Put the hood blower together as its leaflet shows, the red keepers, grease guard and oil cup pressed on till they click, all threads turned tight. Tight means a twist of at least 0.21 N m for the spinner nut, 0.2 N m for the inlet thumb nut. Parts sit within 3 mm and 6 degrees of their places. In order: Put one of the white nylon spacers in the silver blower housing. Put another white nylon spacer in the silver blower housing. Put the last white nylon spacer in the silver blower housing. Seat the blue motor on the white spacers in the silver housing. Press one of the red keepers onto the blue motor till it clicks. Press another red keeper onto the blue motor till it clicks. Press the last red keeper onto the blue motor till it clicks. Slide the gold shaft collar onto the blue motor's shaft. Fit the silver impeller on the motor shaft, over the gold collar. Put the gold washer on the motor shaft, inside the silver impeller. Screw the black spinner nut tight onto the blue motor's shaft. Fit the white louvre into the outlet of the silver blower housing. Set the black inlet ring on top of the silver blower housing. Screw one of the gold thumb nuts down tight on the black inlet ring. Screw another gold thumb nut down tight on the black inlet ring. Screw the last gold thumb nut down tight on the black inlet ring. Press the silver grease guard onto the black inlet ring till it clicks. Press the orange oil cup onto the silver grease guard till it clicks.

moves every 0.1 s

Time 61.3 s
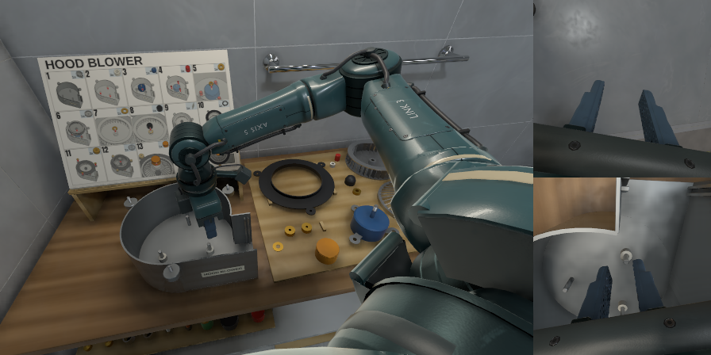C540 R468602334500600501546501411026e538529346 L457729135535590474504471404041e433606163 E460540

R523458521500498498500e528481496
R530470529501497498500
R535481534501497498500
R539491537501497498500
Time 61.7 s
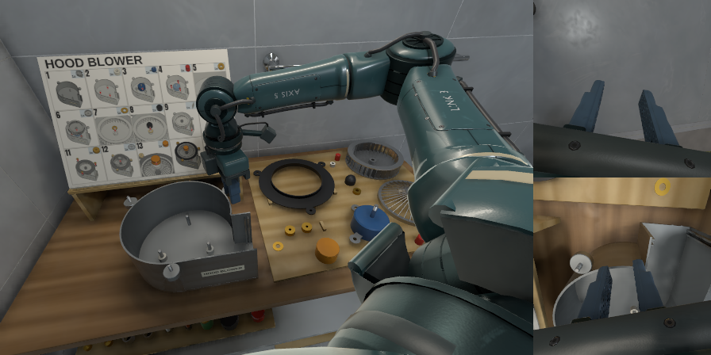C540 R482590347502600502549501413026e553524344 L457729135535590474504471404041e432606163 E460540

R540497538501497497503
R540502538502496497500
R540504538502496497500
R540506538502497497500e523505492
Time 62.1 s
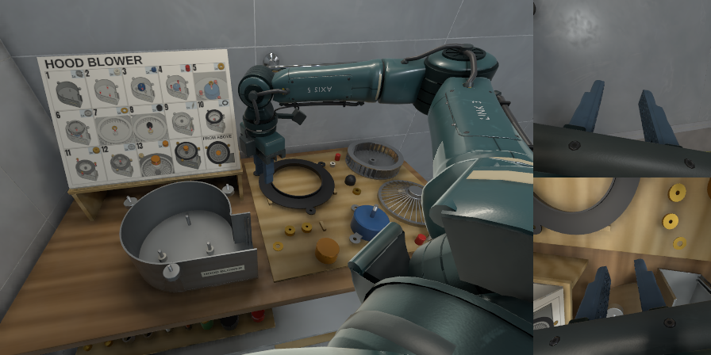C540 R500591363506600504554500416029e567528341 L457729135535590474504471404041e432606163 E460540

R540507538502497497500e520504492
R539508537502497498500e519506492
R539509537501497498500e516507493
R539509538502497498500e511506495
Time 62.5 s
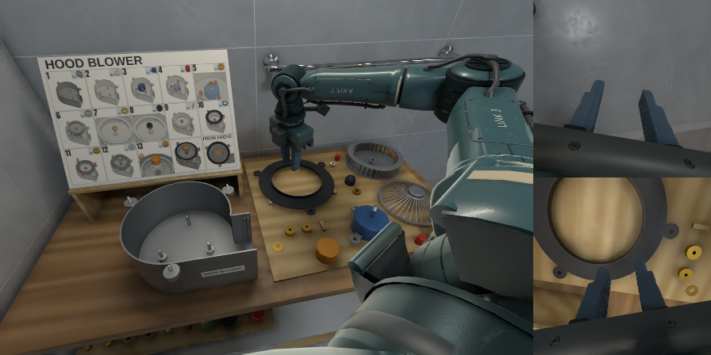C540 R517595380509599506558500418029e575530338 L457729135535590474504471404041e433606163 E460540

R539509538502496498500e508503496
R540510537502496497500
R539510537502497497500
R539511537502497498500
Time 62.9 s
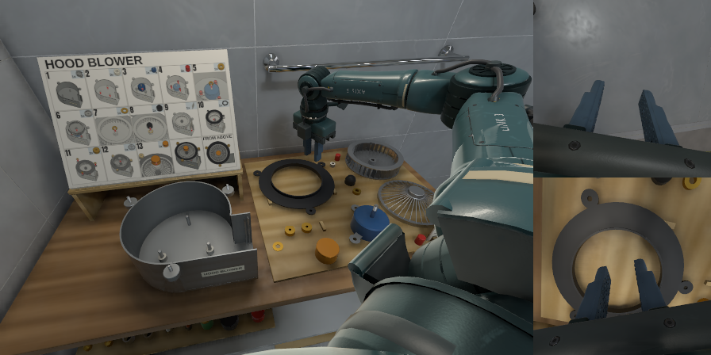C540 R534599396512599509562499421029e577532336 L457729135535590474504471404041e432606163 E460540

R538512537502497498500
R538514537502497498500
R535516535502496498500
R529518528502497499500
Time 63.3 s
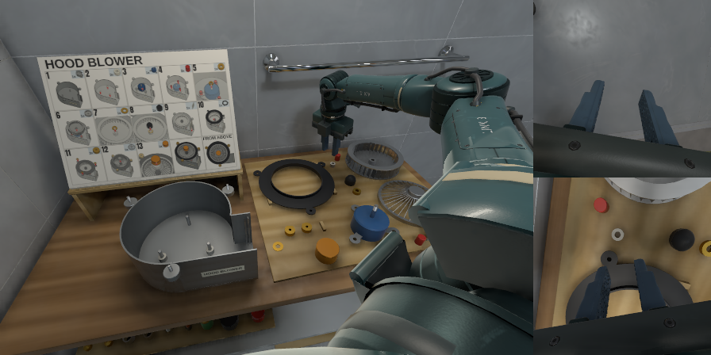C540 R549605410514598511565499424029e574535338 L457729135535590474504471404041e432606163 E460540

R520517520502498499500
R510511511
hold
hold
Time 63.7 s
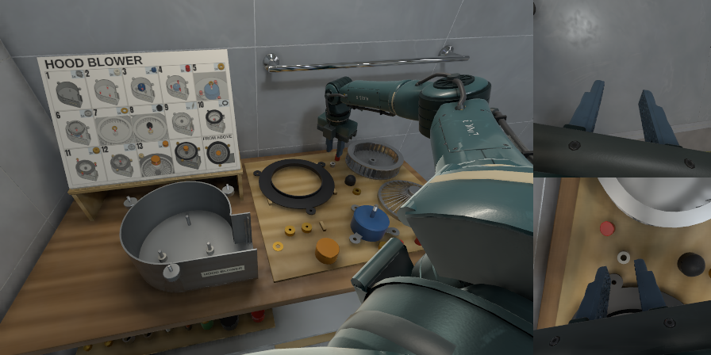C540 R554609415515598513567500426029e571537340 L457729135535590474504471404041e432606163 E460540

hold
R501508501
R502517501
R502522501
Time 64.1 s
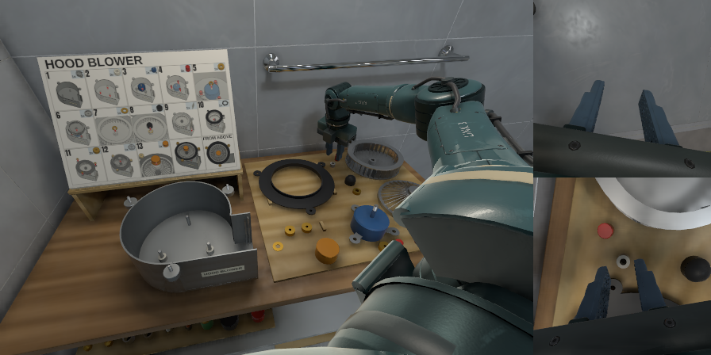C540 R555613416515598513567500426029e570538340 L457729135535590474504471404041e432606163 E460540

R501523501
R501521500
R500516500
R500508500
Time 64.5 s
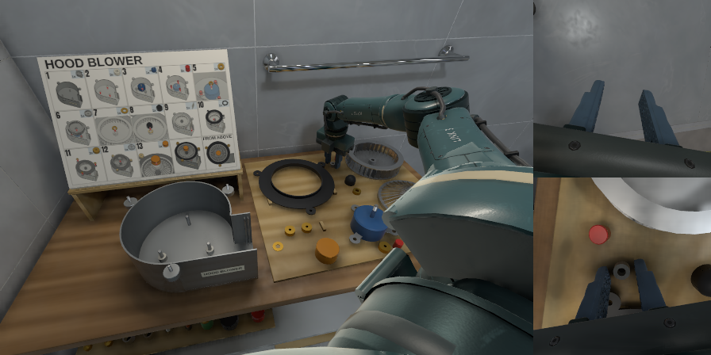C540 R555622416515598513567500426029e567542341 L457729135535590474504471404041e432606163 E460540

hold
R500500500
R500500500500500500479
hold
hold
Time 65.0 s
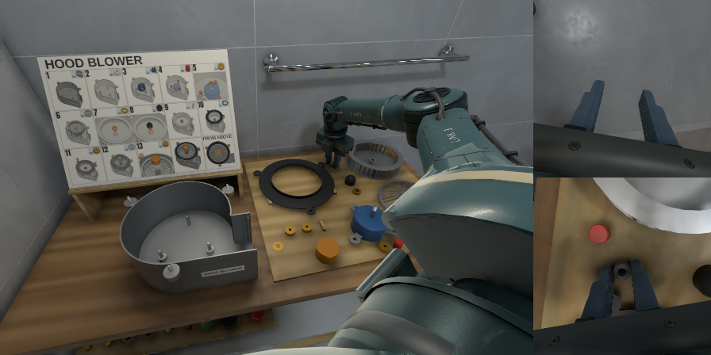C540 R555622416515598513567500426021e567542341 L457729135535590474504471404041e432606163 E460540

hold
hold
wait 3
R501500499
hold
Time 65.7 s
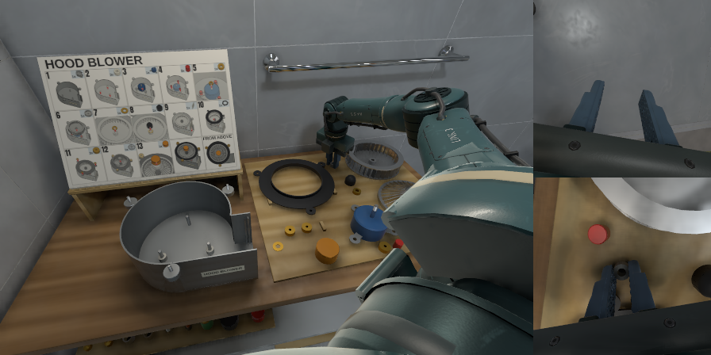C540 R555622416515598513567500426016e568542341 L457729135535590474504471404041e433606163 E460540

hold
hold
R494487497500499500500
R488474493500498500500e511484497
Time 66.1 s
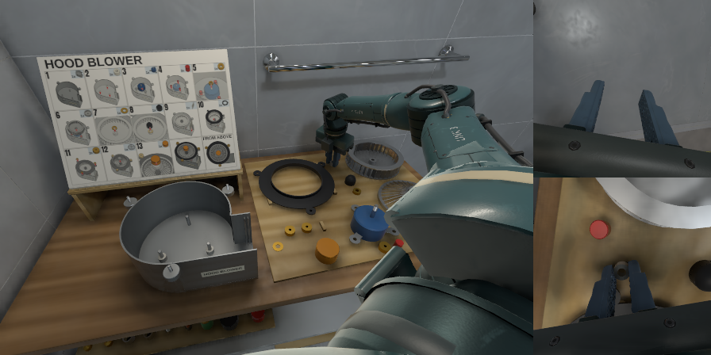C540 R554619415515598513568500426016e569541341 L457729135535590474504471404041e432606163 E460540

R477469486500495500500
R466472480500493500500
R460476477500491500500
R458479476499491500500
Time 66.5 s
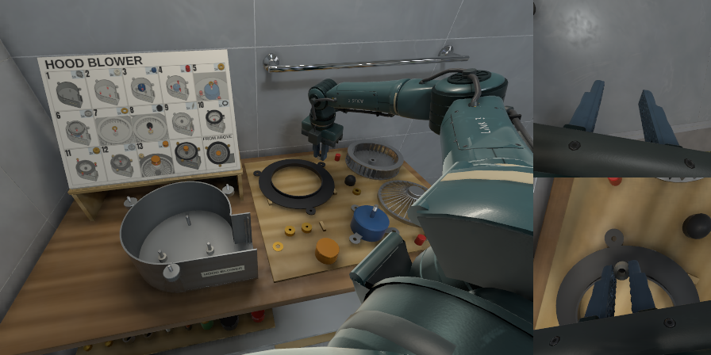C540 R539607406513598515576500434016e574535339 L457729135535590474504471404041e433606163 E460540

R456482475499491500500
R455484474500491500500
R455486473500491500500e490491504
R456487474499491500500e487490505
